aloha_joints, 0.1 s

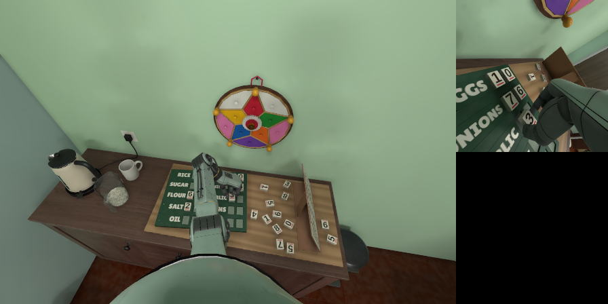R joints 7 31 51 -37 -96 86, 593 -186 64, -26 3 -97, -13 -99 0, 13, tips 19 35 148, 20 79 149, 8 54 76, -13 52 68. Torso joints 811. Base. Head -16 49. Camera 105 -22 968, 63 -19 -75, -28 -96 0
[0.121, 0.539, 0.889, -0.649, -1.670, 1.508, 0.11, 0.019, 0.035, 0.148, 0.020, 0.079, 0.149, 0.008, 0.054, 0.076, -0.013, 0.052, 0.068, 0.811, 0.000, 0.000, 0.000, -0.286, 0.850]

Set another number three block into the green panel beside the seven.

[0.120, 0.562, 0.844, -0.646, -1.681, 1.556, 0.00, 0.021, 0.046, 0.146, 0.022, 0.069, 0.147, 0.008, 0.053, 0.076, -0.013, 0.052, 0.068, 0.811, 0.000, 0.000, 0.000, -0.286, 0.850]
